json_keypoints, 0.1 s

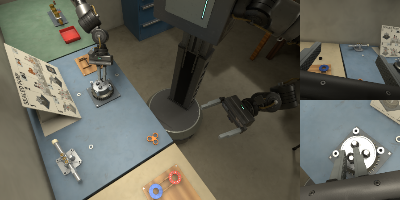R 481 -242 122, 51 34 -79, 54 -84 0, 14. L 457 331 304, 84 -54 -7, -55 -84 -5, 110. Base. Camera 811 324 868, -43 -32 -84, -61 79 1
{"right": {"points": [419.1, -282.5, 216.4, 471.5, -227.9, 121.7, 490.2, -256.7, 121.7]}, "left": {"points": [357.0, 395.9, 312.8, 422.0, 276.4, 300.9, 493.0, 385.1, 307.8]}, "base": [0.0, 0.0, 0.000]}

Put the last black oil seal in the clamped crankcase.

{"right": {"points": [418.7, -281.7, 214.6, 471.3, -227.4, 119.8, 489.7, -255.7, 119.8]}, "left": {"points": [357.1, 396.3, 312.6, 422.0, 276.9, 300.8, 493.0, 385.6, 307.7]}, "base": [-0.1, 0.0, 0.000]}
